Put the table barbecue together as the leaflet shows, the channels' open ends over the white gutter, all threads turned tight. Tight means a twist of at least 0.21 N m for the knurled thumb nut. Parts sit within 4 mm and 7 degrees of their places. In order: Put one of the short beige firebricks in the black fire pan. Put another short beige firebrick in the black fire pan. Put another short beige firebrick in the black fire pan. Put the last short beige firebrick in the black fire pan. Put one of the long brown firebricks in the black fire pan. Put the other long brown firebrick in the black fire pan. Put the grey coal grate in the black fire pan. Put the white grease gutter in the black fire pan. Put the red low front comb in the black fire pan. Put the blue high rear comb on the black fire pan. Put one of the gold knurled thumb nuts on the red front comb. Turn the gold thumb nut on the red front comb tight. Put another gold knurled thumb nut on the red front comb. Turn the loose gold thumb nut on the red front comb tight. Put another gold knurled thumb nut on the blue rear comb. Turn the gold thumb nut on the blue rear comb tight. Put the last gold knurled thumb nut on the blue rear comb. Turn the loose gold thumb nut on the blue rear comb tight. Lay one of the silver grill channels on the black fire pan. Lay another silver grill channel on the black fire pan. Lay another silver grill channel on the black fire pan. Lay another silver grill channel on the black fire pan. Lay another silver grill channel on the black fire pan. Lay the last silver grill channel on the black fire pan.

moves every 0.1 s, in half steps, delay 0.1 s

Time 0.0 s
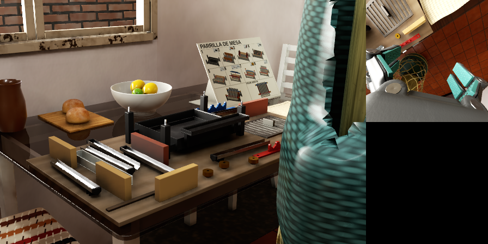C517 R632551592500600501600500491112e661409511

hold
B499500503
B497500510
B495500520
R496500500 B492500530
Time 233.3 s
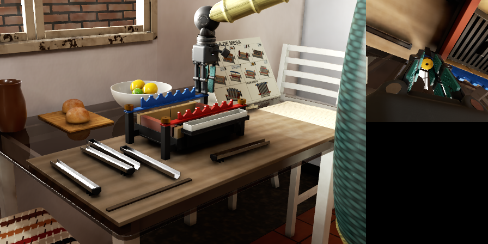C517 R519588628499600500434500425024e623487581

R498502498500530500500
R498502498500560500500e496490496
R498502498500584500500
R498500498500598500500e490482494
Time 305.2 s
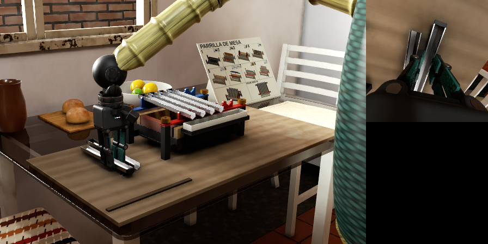C517 R455613525501600498425499433022e551488552

R500488500e504496502
R500476498e506490502
R500462498e508482500
R502452500502502500500e512476501
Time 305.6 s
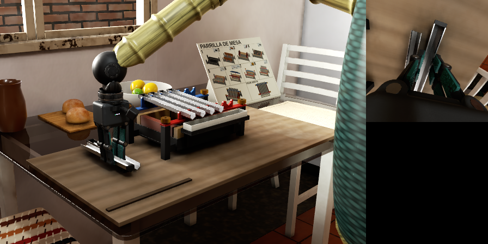C517 R455610525501600498425499433022e552487553

R509438512500514498500e524462503
R519428523500530498500e534450506
R524416533500540500500
R526410537500544500500
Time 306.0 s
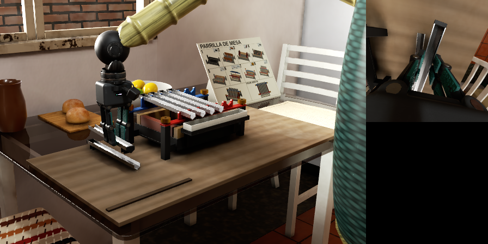C517 R457596528501600498416500445022e557479553

R528406537500544500500
R528410537500546500500
R532430544500554498500e550454504
R538454550498560498500e546464506
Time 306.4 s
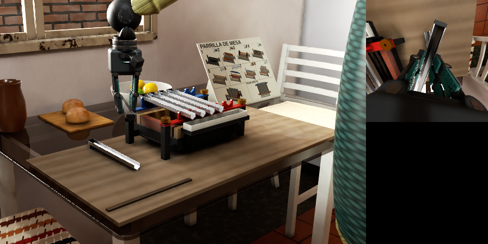C517 R463577537499600498403499477022e568464554

R540480552498564500500e540470504
R538492552500564500500e536472502
R538498550500562498500e530476501
R538498552500562500500e528476499
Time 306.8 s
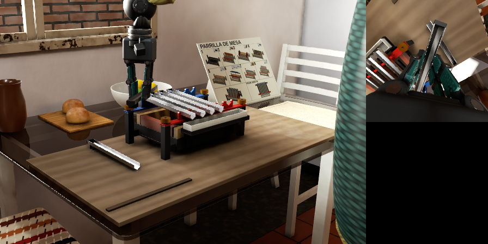C517 R472573548498600497403499525022e578458555

R539498554500564500500e530474497
R542498552500564500500e526478497
R540498550502562500500e524476495
R538500550502562500500
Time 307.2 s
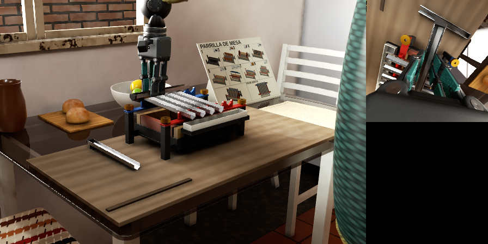C517 R482573561497600498430499571022e586452555

R538498552500562498500
R540498552500562500500
R540500552500564500500
R540500552500564500500e514482493
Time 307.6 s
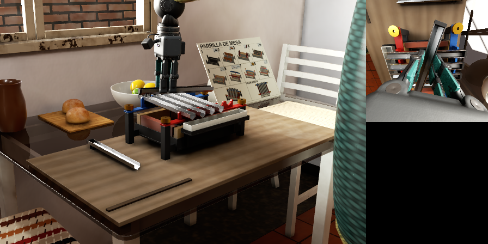C517 R489573572496600499465499594022e589448554

R538498552500562500500e512484493
R538498552500562500500e509482488
R540500550502562498500e503482486
R540498550502562498500
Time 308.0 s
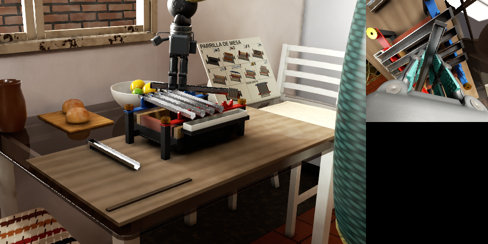C517 R498574583495600501513500599022e592444552

R538498550500562500500
R538498550500562500500
R534498546502556500500
R528498537502546500500
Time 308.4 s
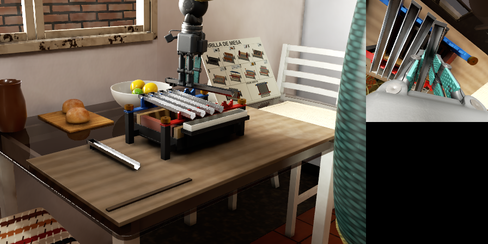C517 R506574594496600503557500582022e592441550

R521500527500532498500
R513502517500522498500
R508502508
hold
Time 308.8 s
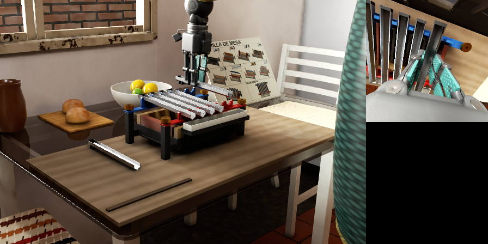C517 R510574600497600504574499568022e591440548

R500498498500500500500
hold
hold
R500498500
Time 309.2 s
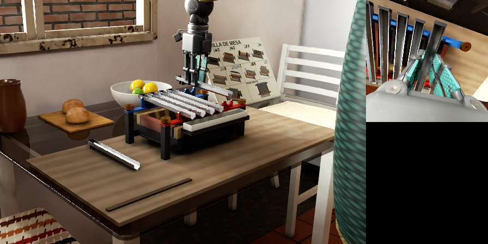C517 R510574600497600504574499567022e591440548

R500498500
R498502500
R498512500
R498524500
R500532498
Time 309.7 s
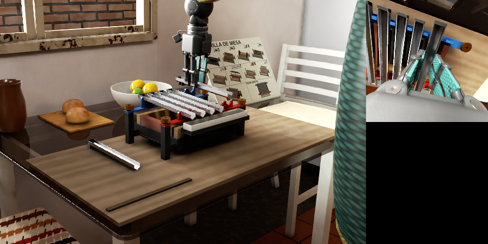C517 R510576600497600504574499567022e590441548

R500532498e495520514
R500528498e499518514
R500518500e498512508
R500510500e496504504
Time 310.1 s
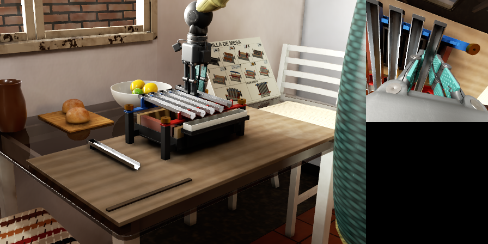C517 R510583600497600504574499567022e588444551

Re498500500
hold
hold
hold
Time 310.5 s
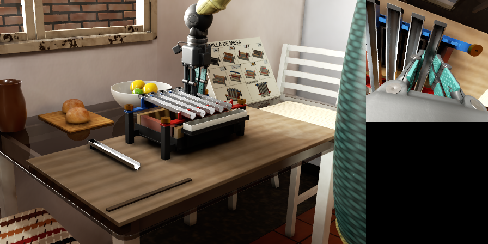C517 R510584600497600504574499568022e588445551

R500502498500500500510
R500502498500500500504
R500494500
R498482498
